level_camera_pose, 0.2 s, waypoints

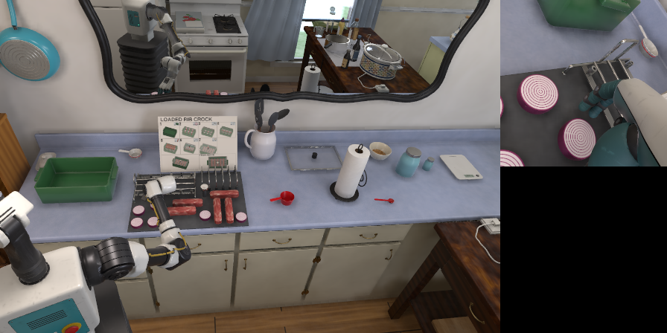R -365 1260 1109, 0 100 0, -72 0 70, 74, tips 15 2 125, 24 91 126, 6 91 125, -10 40 66, -21 39 60. Base. Camera 1312, 5 66 75, 100 -7 0
R409815527500600500428500570074t500500500i500500500m500500500r500500500l500500500 B500500500

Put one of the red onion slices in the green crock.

R408815531500600500420500560074l500501500
